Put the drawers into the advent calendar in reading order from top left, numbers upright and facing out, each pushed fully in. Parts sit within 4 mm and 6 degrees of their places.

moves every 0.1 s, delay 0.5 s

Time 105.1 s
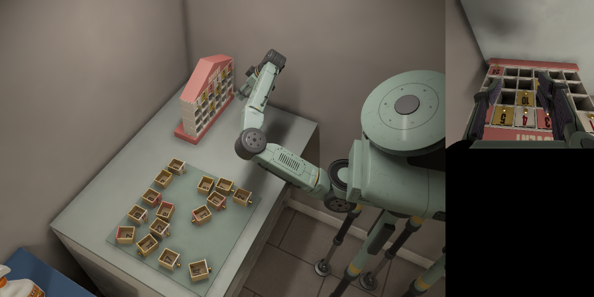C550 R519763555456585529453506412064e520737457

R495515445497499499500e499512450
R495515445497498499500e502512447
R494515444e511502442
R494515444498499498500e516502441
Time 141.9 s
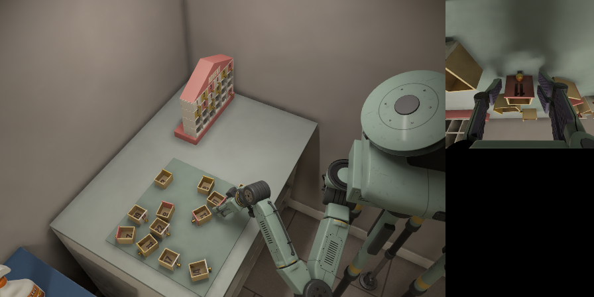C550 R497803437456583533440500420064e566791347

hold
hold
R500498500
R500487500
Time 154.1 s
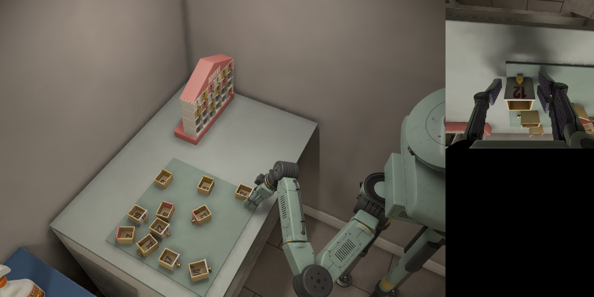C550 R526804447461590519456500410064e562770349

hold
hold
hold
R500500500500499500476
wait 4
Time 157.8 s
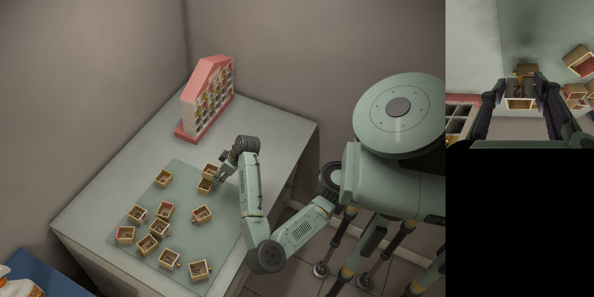C550 R493785461462591519456500410049e527759365

R504498513
R508496527
R511494540
R513493547500501500500e475478540
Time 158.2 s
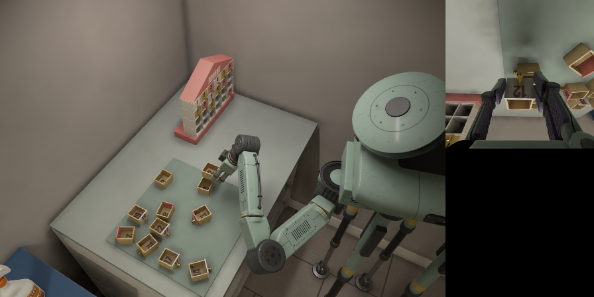C550 R493785461462590519456500410049e528760365

R515492552e475477546
R515493552e478479548
R515493552501501500500e482480550
R515492552
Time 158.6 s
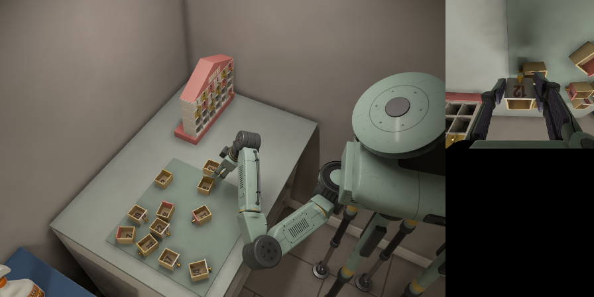C550 R495784468462591518456500410049e521756373

R515492551
R514492551501501501500
R514493551e496486552
R515493551501502500500e500486552
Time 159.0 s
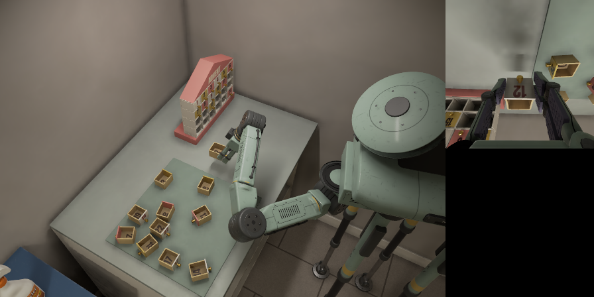C550 R502781490462591518455500410049e512746394

R515492551e502489551
R514492551e505491552
R514493552e508492552
R514493551501501501500e511494551
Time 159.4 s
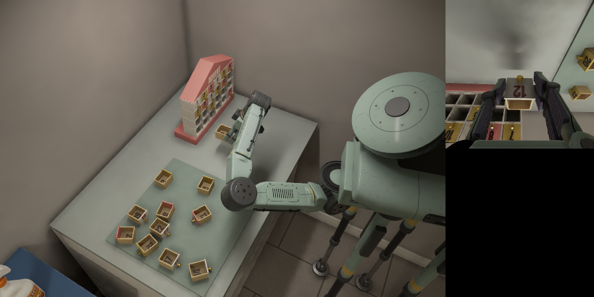C550 R508777512462591519455500411049e508739417

R515492552e514495551
R514492551501501500500e517497549
R514492551e520498548
R513493551e523499548
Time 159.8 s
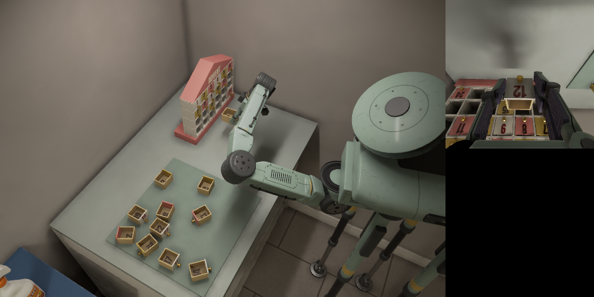C550 R514775531463591519453500412049e509736434

R510493551501501501500e525501546
R506494549501502501500e526503543
R499497542e524505537
R492499531e518505526
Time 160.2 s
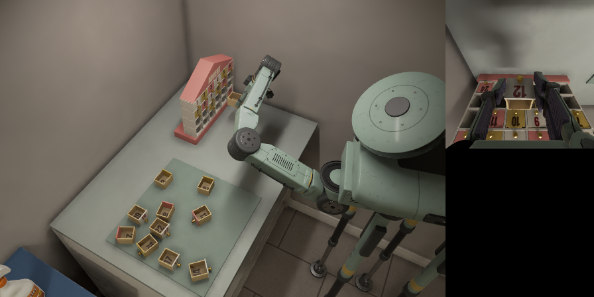C550 R520771553463591520453500412049e516733456

R492499517
R495500506
R497500500
hold
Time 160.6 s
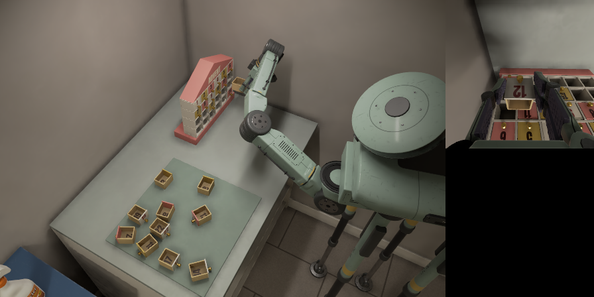C550 R525768576463591520451500413049e529734480

hold
hold
R500500499
hold
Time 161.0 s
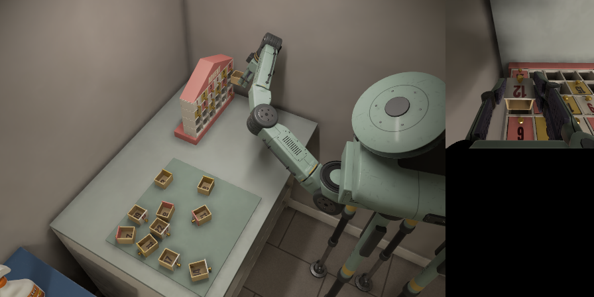C550 R523768583463590521451500413049e532735483

hold
hold
R495500503
R488501507500499500500
R483501509
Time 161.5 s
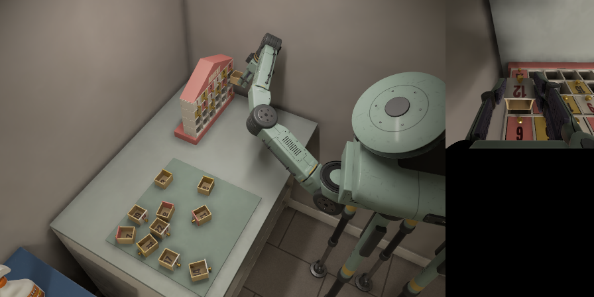C550 R523768583463590521451500413049e532735483

R482501510
R481501510
R482502510
R489501507
R496500502
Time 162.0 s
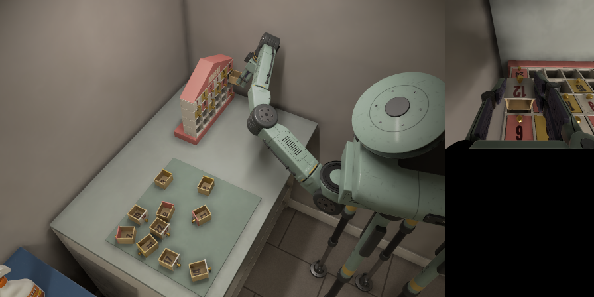C550 R520768584463590521452500412049e533736484

hold
hold
R500500500500500500510
R500500500500499500509
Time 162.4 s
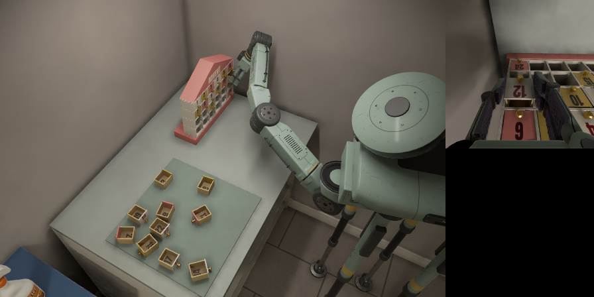C550 R513769588463591520452500412049e536738489

hold
hold
R503500499
R513500493500501500500e494494492
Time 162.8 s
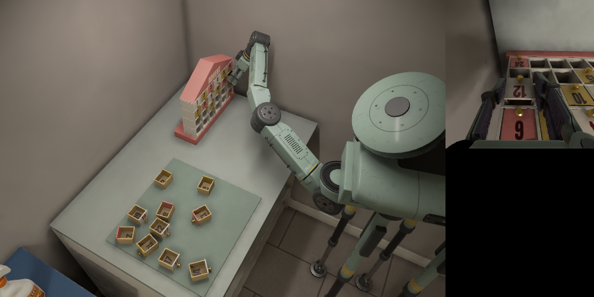C550 R512769589463590521452500412049e536738489

R524499489
R522497497503501498500
R513497510506500496500
R496499515505500496500
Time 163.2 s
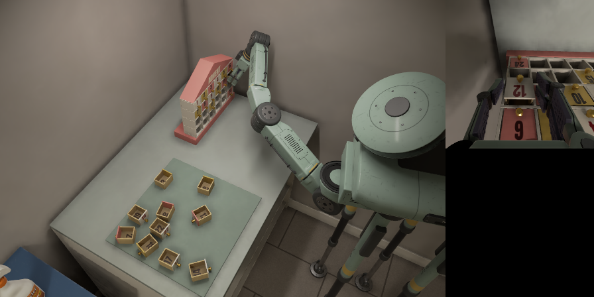C550 R512769589462590521453500412058e536738489

R484500514
R481500512
R484500509
R491500505
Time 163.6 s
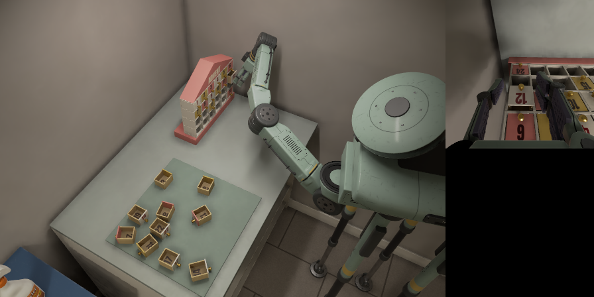C550 R520768587464590524451504413058e534737486

hold
R499500501500500501500
hold
R499500500
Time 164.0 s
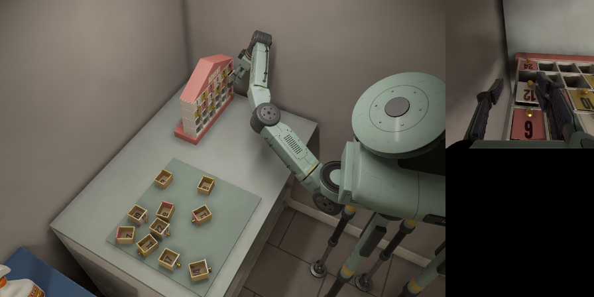C550 R514768593467590526452508413058e537739490

R501500498500500500506
R510500491500501500500
R519500482500503500500e480492477
R516501467500507501500
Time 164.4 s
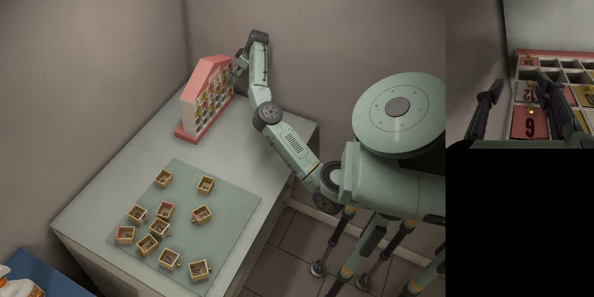C550 R513768594466590526452507413058e538739491

R508504454500512500500
R496505448499516499500
R487505449499518499500e465504441
R484506449499519500500e470506440
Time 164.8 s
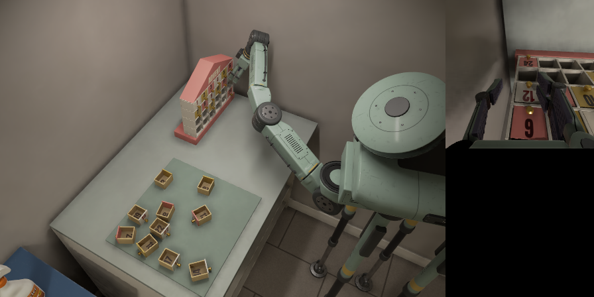C550 R514768592466590526451507413064e536739489

R484506448499519500500e474511441
R483506447499519500500e478515442
R483506448499518500500e483518444
R483506448499518500500e487520444
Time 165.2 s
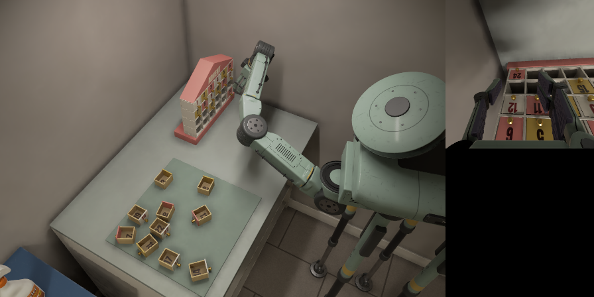C550 R517769572471590533436507424064e517738463

R483506447499519500500e491522446
R483506447499519500500e495523447
R484506449500519500500e499523451
R484506449500519500500
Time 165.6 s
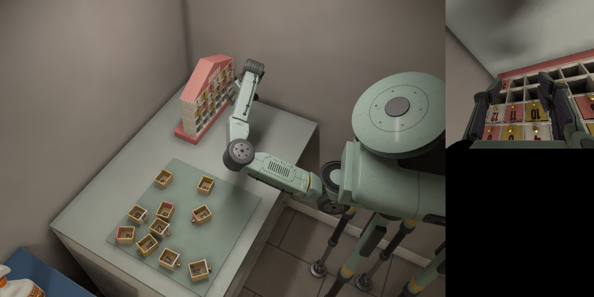C550 R511771554479590539419506441064e509741444

R484506448500518500500
R483506448500518501500
R483506448500519501500e509523463
R483506447500519500500e511522464
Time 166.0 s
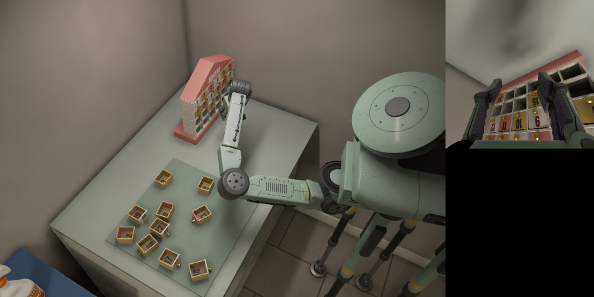C550 R503774529490590543405505468064e505753416

R483506447501518500500e511520468
R484507449501518500500e512520473
R483508448501519500500e512519476
R483507449501519500500e513507476
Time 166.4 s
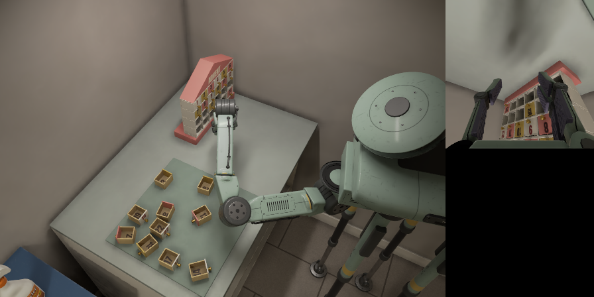C550 R496776508501589546400504494064e507765398

R483507449501518500500e515496473
R483506449501518500500e516485473
R483507449501518500500
R482507449501519500500
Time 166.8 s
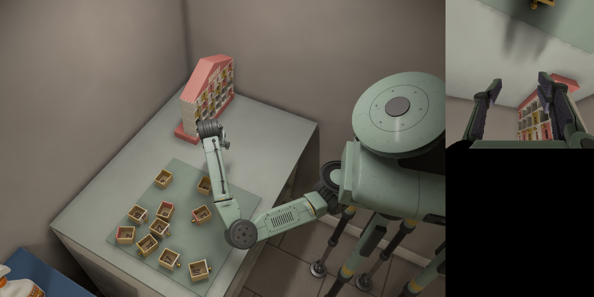C550 R490779488511588546402503518064e511772388

R483510450502518499500
R482509451502518499500
R482509451501518499500
R481509451501518499500e518416486
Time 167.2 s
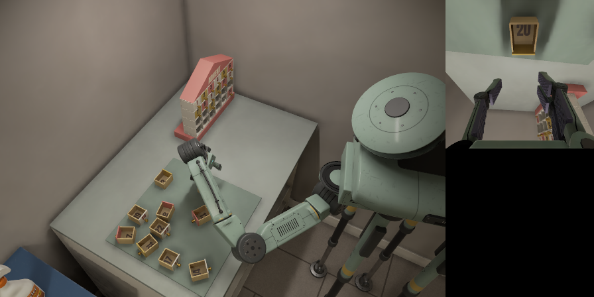C550 R483782467523587544410502544064e517772377

R482509452501517500500e514418492
R482507452501515500500e507449504
R485506464501512500500e498479510
R492505484500507500500e498492507
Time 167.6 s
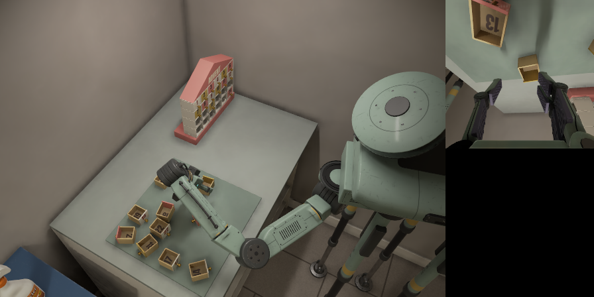C550 R475785445535585539425501566064e519774375

R497501495
R500500500
hold
hold
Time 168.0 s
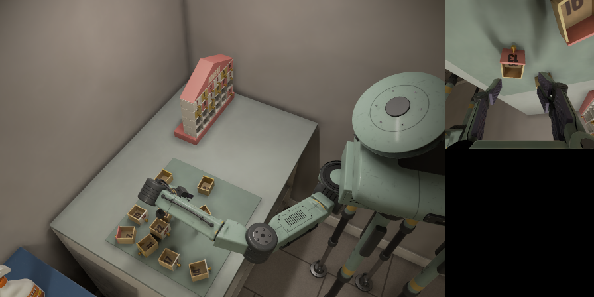C550 R468788425545584531443500582064e523751373

hold
R501514502
R503529503
R503534503e502515493
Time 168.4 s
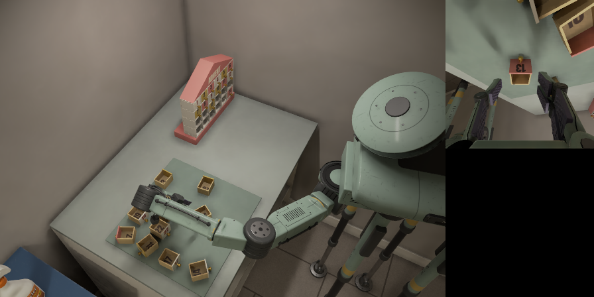C550 R466789421547583528448500586064e522749375

R503529503e503511494
R502519502
hold
hold
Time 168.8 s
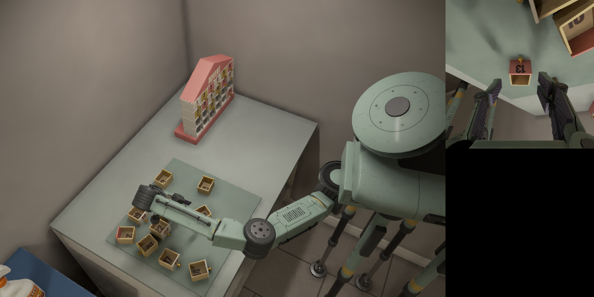C550 R466793421547584528448500586064e522752373

hold
hold
R500500500500500500476
hold
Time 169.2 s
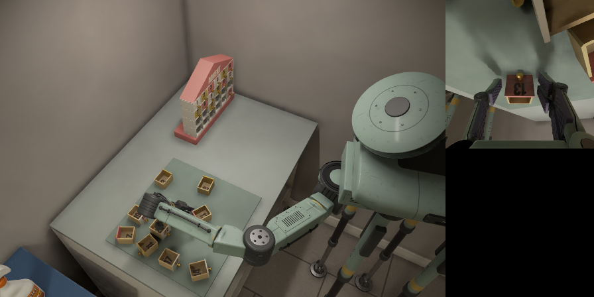C550 R467803422547584528448500586064e522755372

hold
hold
hold
hold
hold
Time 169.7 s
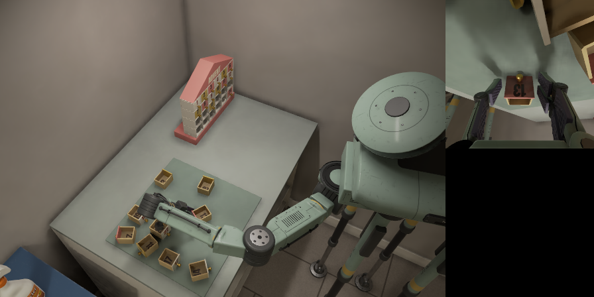C550 R467803422547584528448500586061e522755372

hold
R500498500
R500486500
R500471501500499500500
